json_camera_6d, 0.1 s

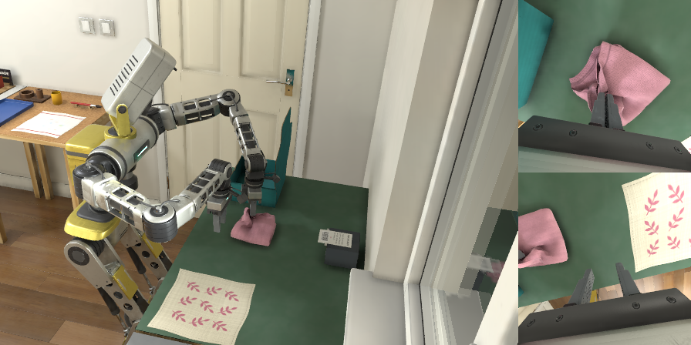R -130 170 1614, -5 86 51, -28 48 -83, 41. L -24 147 1829, -5 86 51, 10 51 -86, 3. Base. Camera 1124, 5 -86 -51
{"right": {"position": [-0.130, 0.170, 1.614], "rotation": [0.959, 0.181, -0.216, -0.278, 0.481, -0.831], "gripper": 0.041}, "left": {"position": [-0.024, 0.147, 1.829], "rotation": [0.994, -0.009, 0.109, 0.098, 0.509, -0.855], "gripper": 0.003}, "base": [0.000, 0.000, 0.000]}

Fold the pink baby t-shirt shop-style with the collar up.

{"right": {"position": [-0.130, 0.171, 1.614], "rotation": [0.959, 0.181, -0.216, -0.278, 0.481, -0.831], "gripper": 0.041}, "left": {"position": [-0.031, 0.142, 1.835], "rotation": [0.968, -0.080, 0.237, 0.244, 0.503, -0.829], "gripper": 0.006}, "base": [0.000, 0.000, 0.000]}
